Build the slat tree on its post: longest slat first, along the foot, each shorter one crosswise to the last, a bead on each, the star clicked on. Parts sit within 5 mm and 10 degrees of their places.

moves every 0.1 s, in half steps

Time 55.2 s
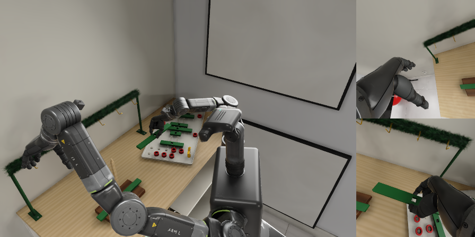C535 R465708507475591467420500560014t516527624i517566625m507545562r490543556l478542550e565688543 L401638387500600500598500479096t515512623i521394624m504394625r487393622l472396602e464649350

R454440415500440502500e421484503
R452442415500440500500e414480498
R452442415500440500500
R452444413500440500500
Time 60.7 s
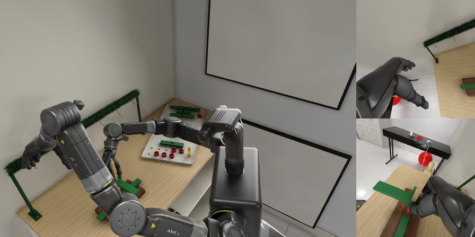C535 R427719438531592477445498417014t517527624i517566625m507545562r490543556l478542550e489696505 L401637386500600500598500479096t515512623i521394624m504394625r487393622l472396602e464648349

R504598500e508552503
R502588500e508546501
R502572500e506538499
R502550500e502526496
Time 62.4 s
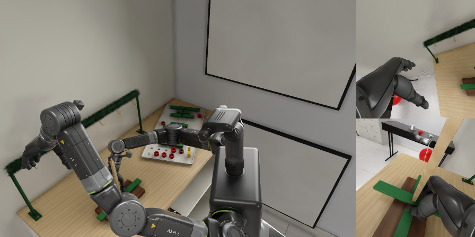C535 R427742438531592477445498417022t516521624i516572625m507544570r490541563l478540556e492707506 L401638386500600500598500479096t515512623i521394624m504394625r487393622l472396602e464649349

Rm499499504r500500502l500500502
Rr500500502l500500503
Rr500499502l500500502
R496492504i499500500l500500502
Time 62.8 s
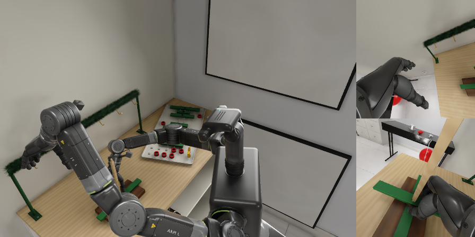C535 R427741438531592477445498417022t515521624i516573625m506543574r490541565l478539558e492707506 L401637386500600500598500479096t515512623i521394624m504394625r487393622l472396602e464649349

R485478511l501500501
R477462526500502500500r500500501
R475452548500506500500
R491452575500512500500
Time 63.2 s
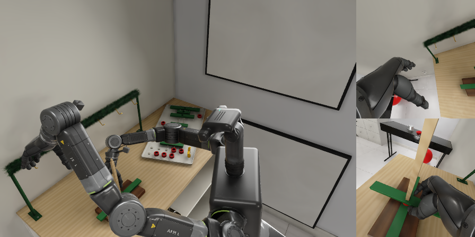C535 R423736443531592477443498418022t515521624i515573625m506543574r490541566l479539559e490704505 L401638386500600500598500479096t515512623i521394624m504394625r487393622l472396602e464649349

R517464598500518498500
R544480613500522498500e566494585
R560492614498522498500e584500590
R566498613498522498500e588502585
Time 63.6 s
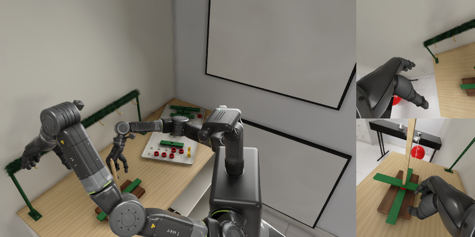C535 R429731463528592473433499426022t515521624i515573625m506543574r490541566l479539559e502702519 L401637386500600500598500479096t515512623i521394624m504394625r487393622l472396602e464649349

R568502607498520498500e593504575
R570506607500520498500
R572508607500520498500
R572510605500520498500
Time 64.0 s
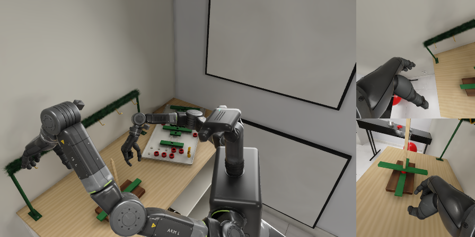C535 R442733484525591468423499436022t515521624i515573625m506543574r490541566l479539559e521703533 L401637386500600500598500479096t515512623i521394624m504394625r487393622l472396602e464649350

R571512603500520498500
R571514603500520498500
R571516603498520498500
R569522599498518498500e590484521
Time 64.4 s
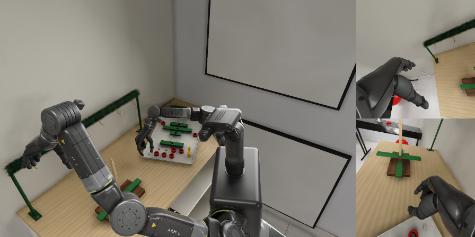C535 R455736504521591464415499447022t515521624i515573625m506543574r490541566l479539559e541701540 L401637387500600500598500479096t515512623i521394624m504394625r487393622l472396602e464649350

R562528588500516498500e573480515
R550532571500514498500
R536532550500510498500
R521522528
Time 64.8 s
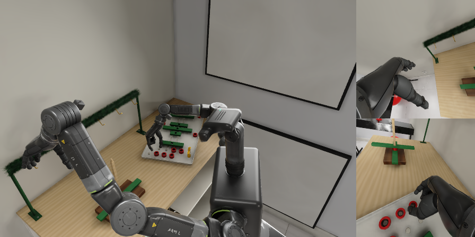C535 R465742519518591462410500456022t515521624i515573625m506543574r490541566l479539559e553699542 L401637387500600500598500479096t515512623i521394624m504394625r487393622l472396602e464649350

R511510511
hold
hold
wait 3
R500496496
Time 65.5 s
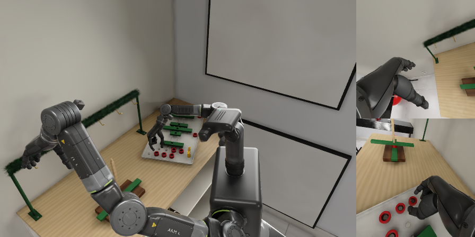C535 R466743521519591462410500456022t515521624i515573625m506543574r490541566l479539559e554699542 L401637387500600500598500479096t515512623i521394624m504394625r487393622l472396602e464649350

hold
hold
R500498496
hold
R500500496
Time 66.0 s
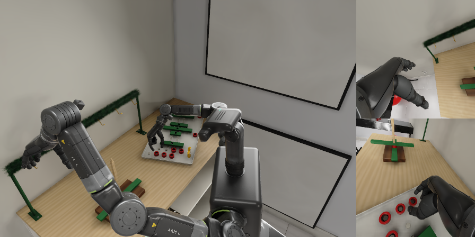C535 R466743520519591462410500456022t515521624i515573625m506543574r490541566l479539559e554699542 L401637387500600500598500479096t515512623i521394624m504394625r487393622l472396602e464649350

R493508493500502500500
R485520491
R487530491
R496534496
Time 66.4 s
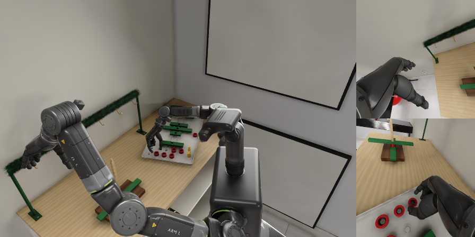C535 R464747519519591462410500457022t515521624i515573625m506543574r490541566l479539559e552700542 L401637386500600500598500479096t515512623i521394624m504394625r487393622l472396602e464649350

R502530496
R502522498
hold
R500502498
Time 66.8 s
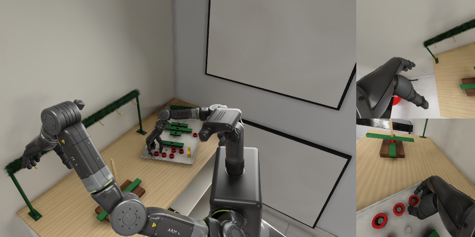C535 R464752519519591462410500457022t515521624i515573625m506543574r490541566l479539559e552702542 L401637387500600500598500479096t515512623i521394624m504394625r487393622l472396602e464649350

hold
Rt500505500i500495500
R502498498
Ri500495500
Rt500504500i500495500
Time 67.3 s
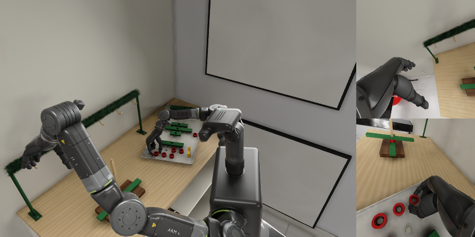C535 R464752519518591462410500457016t516525624i515569625m506543574r490541566l479539559e552702542 L401637386500600500598500479096t515512623i521394624m504394625r487393622l472396602e464649350

Rt499504500i500495500
Rt499500500i500499500
Rt500504499i501495499r500500499
Rt501508498i501491497m500500498r500500497l500500498
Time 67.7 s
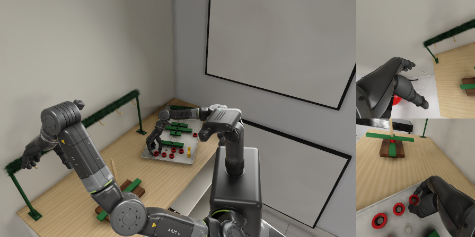C535 R464752519518591462410500457014t515526624i515567626m506543574r490541566l479539559e552702542 L401637386500600500598500479096t515512623i521394624m504394625r487393622l472396602e464649350

Rt501511497i501488497m501500497
Rr500500497l501500497
Rt501512497m500500497r500500497
Ri502489497m500500497l501500498
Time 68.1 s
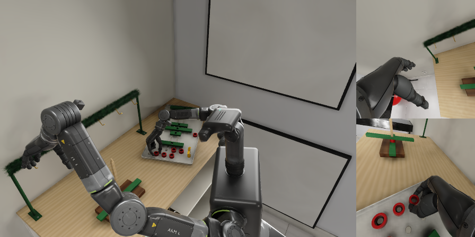C535 R464752519518591462410500457013t515527624i515566625m507543570r490540562l479540556e552702542 L401637387500600500598500479096t515512623i521394624m504394625r487393622l472396602e464649350

Rm500500497r500500497l500500498
Rm500500497l500500498
hold
R500494498m500500497r500501497l500501498
R500478498
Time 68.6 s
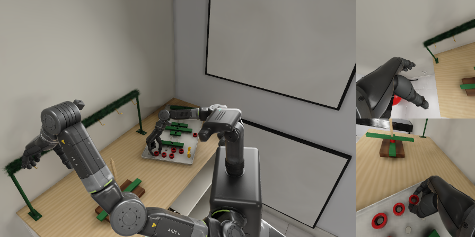C535 R464752519518591462410500457013t515527624i516566625m507543566r490540559l479540554e552702542 L401637387500600500598500479096t515512623i521394624m504394625r487393622l472396602e464649350

R500458496
R497434486500502500500m500501498r500501498l500501498
R491420471500506500500
R480408452500512500500
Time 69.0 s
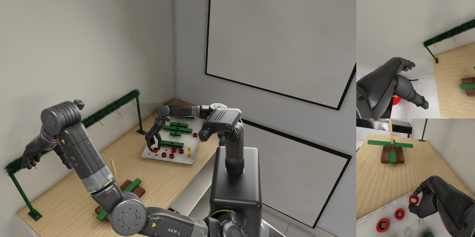C535 R463742517518591462409500458013t515527624i516566625m507544563r490542556l478541551e552699542 L401637387500600500598500479096t515512623i521394624m504394625r487393622l472396602e464649350

R474406437500516500500i501489497m500501499r499502499
R471408427500520500500
R469410423500520500500e472484497
R467414419500522500500e462480496
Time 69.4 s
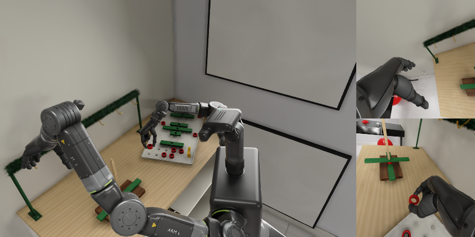C535 R457725504513591460405500469014t515527624i515566625m507545563r490543556l478542551e549697542 L401638386500600500598500479096t515512623i521394624m504394625r487393622l472396602e464649350

R466416416498522500500
R464418414498522502500
R464416414500522502500
R466420414500522500500
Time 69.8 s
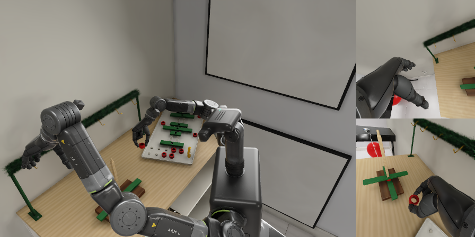C535 R450711490507590458402499482014t515527624i515566625m507545563r490543556l478541551e538693540 L401638386500600500598500479096t515512623i521394624m504394625r487393622l472396602e464649350

R466422414500522500500
R464422412500522500500
R462424410500524500500
R462426408500524500500e418450456
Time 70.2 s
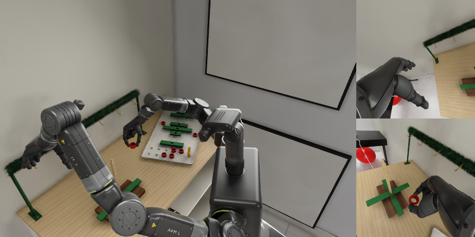C535 R442694472501591458400500498014t515527624i515566625m507545563r490543556l478541551e523687535 L401637386500600500598500479096t515512623i521394624m504394625r487393622l472396602e464649350

R463428406500524502500e420442448
R463432404500522502500
R461440402500522502500
R463458404500520500500
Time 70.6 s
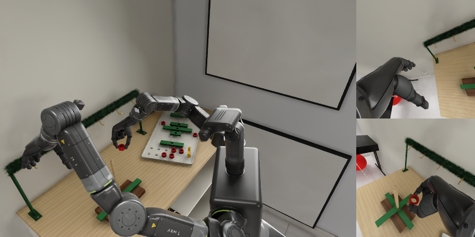C535 R434682454494590458401500513014t515527624i515566625m507545563r490543556l478541551e507676524 L401637386500600500598500479096t515512623i521394624m504394625r487393622l472396602e464649349

R466474410500518500500
R474490429500514500500
R483496446500510502500
R493498471500506502500
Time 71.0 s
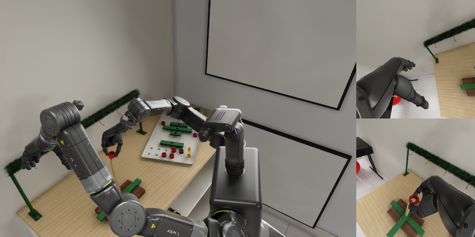C535 R428679439490591459403500523014t515527624i515566625m507545563r490543556l478541551e497671512 L401638386500600500598500479096t515512623i521394624m504394625r487393622l472396602e464649349

hold
hold
hold
hold
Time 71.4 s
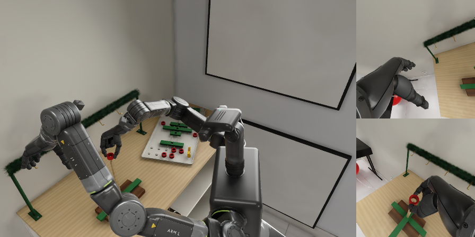C535 R427679438489590459403499524014t515527624i515566625m507545563r490543556l478541551e496670511 L401638386500600500598500479096t515512623i521394624m504394625r487393622l472396602e464649349

hold
hold
R504500502
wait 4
R502500500498500498500
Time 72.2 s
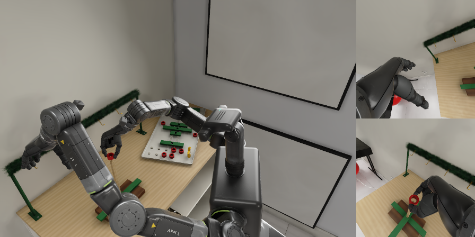C535 R427679438489590459403499524014t515527624i515566625m507545563r490543556l478541551e497671512 L401638386500600500598500479096t515512623i521394624m504394625r487393622l472396602e464649349

R500504502e502500502
R500508502498500498500e502500502
R502510500
R504510498
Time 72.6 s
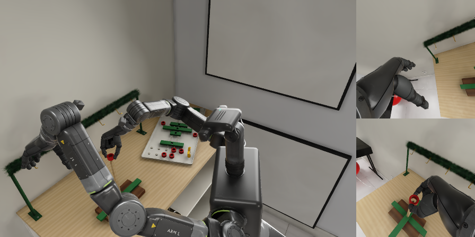C535 R427680439490590458403501524014t515527624i515566625m507545563r490543556l478541551e497671512 L401638386500600500598500479096t515512623i521394624m504394625r487393622l472396602e464649349

R502510498
R502510500
R502510500
R504510500
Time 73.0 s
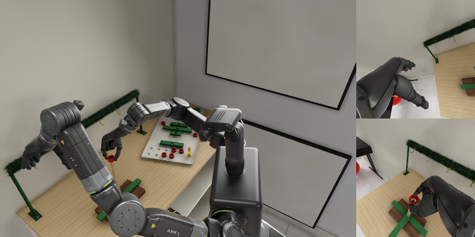C535 R427683439490590458403501524014t515527624i515566625m507545563r490543556l478541551e497672513 L401638386500600500598500479096t515512623i521394624m504394625r487393622l472396602e464649349

R502510498
R502512498
R502512500
R502510500
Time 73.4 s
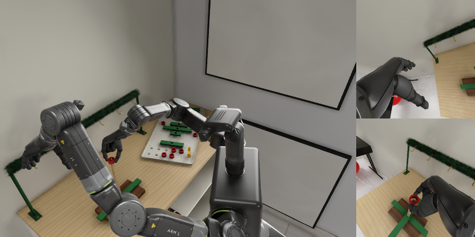C535 R427685438490590458403501524014t515527624i515566625m507545563r490543556l478541551e497673513 L401637386500600500598500479096t515512623i521394624m504394625r487393622l472396602e464649349

hold
hold
hold
R504526498
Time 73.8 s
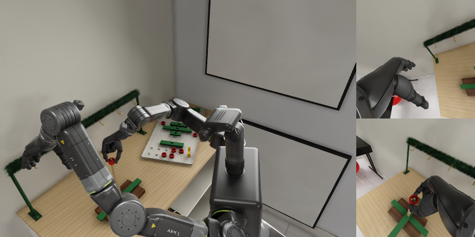C535 R427686438490590458403501524014t515527624i515566625m507545563r490543556l478541551e497674513 L401637386500600500598500479096t515512623i521394624m504394625r487393622l472396602e464649349

R504556500
R502590500
R502602500e506550517
R502612498
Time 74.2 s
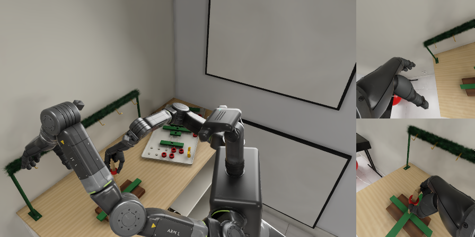C535 R427704438490590458403501524014t515527624i515566625m507545563r490543556l478541551e498682516 L401638386500600500598500479096t515512623i521394624m504394625r487393622l472396602e464649349

R502612500
R502612500
R502612500
R502600500e508548505
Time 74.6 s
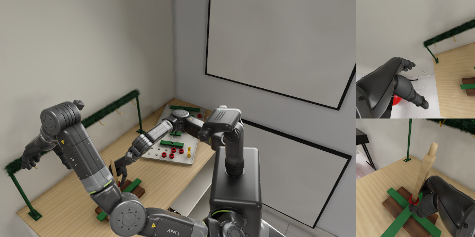C535 R427726439490590458403501524014t515527624i515566625m507545563r490543556l478541551e500694518 L401637386500600500598500479096t515512623i521394624m504394625r487393622l472396602e464649350

R504584498
R502558500
R502538500t501509498i501492498
R502518500t500503499i500497499
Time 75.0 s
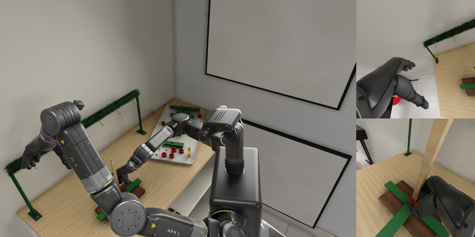C535 R427737439490590458403501524014t516527624i515566625m507545563r490543556l478541551e501700519 L401637386500600500598500479096t515512623i521394624m504394625r487393622l472396602e464649350

Rt500499500i500501500
Rt500499500i500501500
Rt500498500i500502500
Rt500498500i500502500
Rt500496500i500504500
Rt500497500m500499503r500499502l500499501
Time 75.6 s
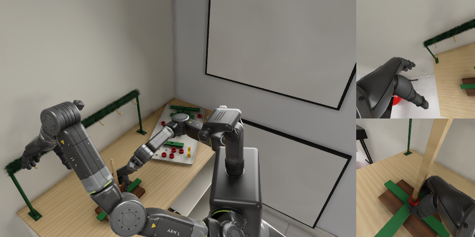C535 R428738439490590458403501524019t515523624i515570625m507545563r490543556l478541551e501700519 L401638386500600500598500479096t515512623i521394624m504394625r487393622l472396602e464649350

Rm500499507r501496504l501498505
Rm500498507r500499505l500499504
Rm500499507r500499503l500499503
Rm500500505r500501504l500499504
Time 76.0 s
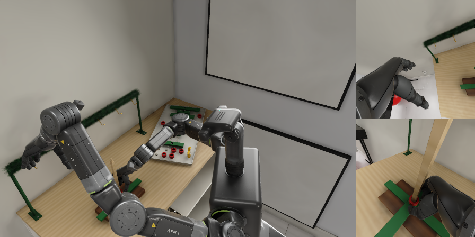C535 R428737439490590458403501524021t515522624i515572625m507543570r490541560l478540555e501700519 L401638386500600500598500479096t515512623i521394624m504394625r487393622l472396602e464649350

Rm500500502r500500504l501499504
Rm500501502
Rr500500502
Rr500500502l500500501
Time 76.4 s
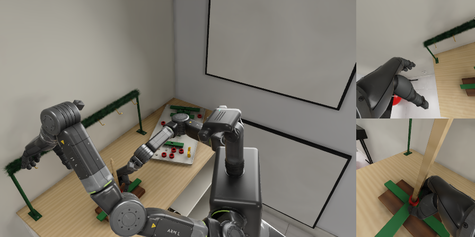C535 R428737438490590458403501524021t515521624i515572625m507544574r490541565l479539559e501700519 L401638386500600500598500479096t515512623i521394624m504394625r487393622l472396602e464649350

R503490506r500499501
R506478519r500499501
R512466539500502500500
R520460560500506500500
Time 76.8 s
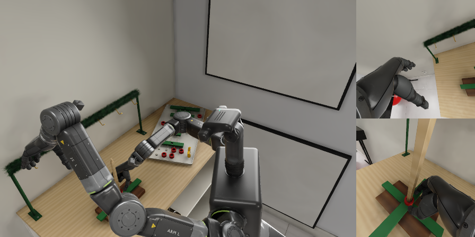C535 R429733443490590458403501525022t515521624i515572625m507544574r490540566l478539560e503699521 L401638386500600500598500479096t515512623i521394624m504394625r487393622l472396602e464649350

R531460579500510500500
R539468596500516500500e571478555
R544480607500520500500e583480556
R548488613500524500500
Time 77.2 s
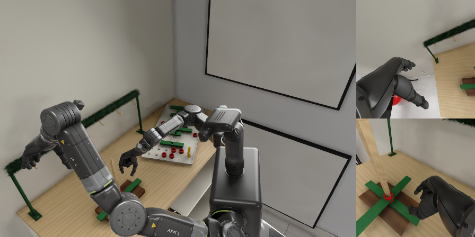C535 R436728462485590459407500536022t515521624i515572625m507544574r490540566l478539560e516695531 L401637386500600500598500479096t515512623i521394624m504394625r487393622l472396602e464649350

R550494611500524498500
R550498611502526498500
R548500609502526500500
R550502609500526500500
